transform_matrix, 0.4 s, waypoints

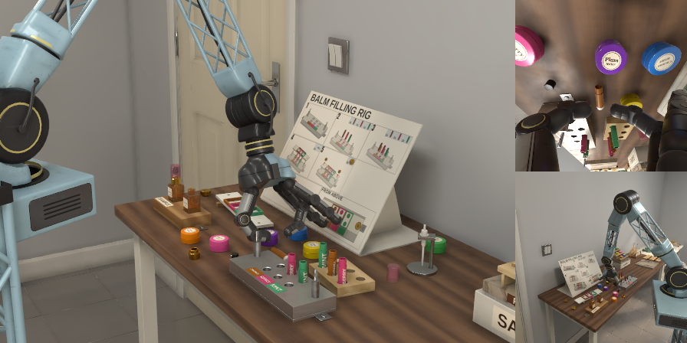R 479 -319 842, -12 -35 -93, 88 -48 7, 28, tips 0 -27 158, 30 120 161, 0 25 160, -30 124 157. Base. Camera -732 -1222 1452, 75 59 -30, 62 -79 0
matrix: 0.470 0.875 -0.116 0.479 0.807 -0.479 -0.345 -0.319 -0.357 0.069 -0.931 0.842; gripper: 0.028; thumb: 0.000 -0.027 0.158; index: 0.030 0.120 0.161; middle: 0.000 0.025 0.160; ring: -0.030 0.124 0.157
base: 0.000 0.000 0.000

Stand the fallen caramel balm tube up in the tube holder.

matrix: 0.486 0.866 -0.115 0.478 0.797 -0.494 -0.348 -0.319 -0.358 0.078 -0.931 0.808; index: 0.030 0.125 0.156
